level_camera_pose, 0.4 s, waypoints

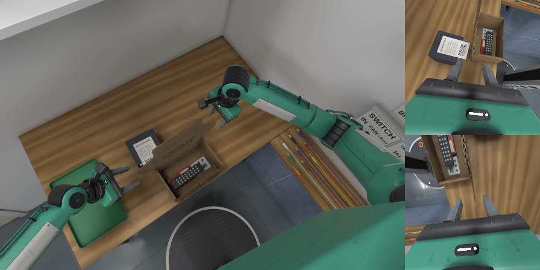R 116 773 358, -12 99 -8, -59 0 81, 50. L -170 808 151, 58 71 41, 59 -1 -81, 51. Camera 1839, 8 93 35, 100 -8 0
R529693339488599492441500581050 L458702288558571541559499419051

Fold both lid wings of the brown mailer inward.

R527704339490599490441502581010 L464710293559571539558496419011
